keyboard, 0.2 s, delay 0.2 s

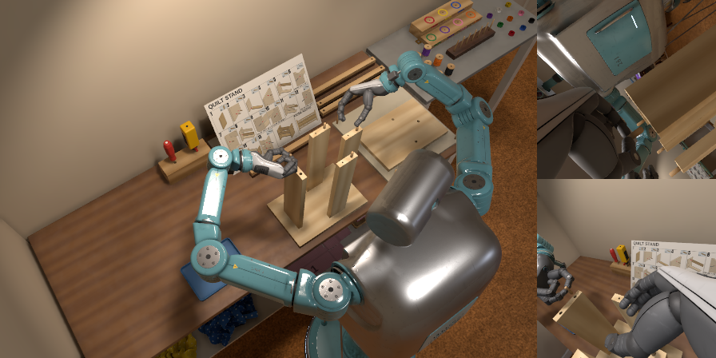R 215 1144 876, -39 58 -71, -73 27 62, 38, tips 15 20 124, 21 74 125, 4 73 125. L 47 1185 782, 68 21 70, -71 -6 71, 0, tips 18 -38 106, 19 -54 108, 7 -45 63. Base. Camera 2397, -2 86 51, 100 2 0

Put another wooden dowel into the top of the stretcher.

-
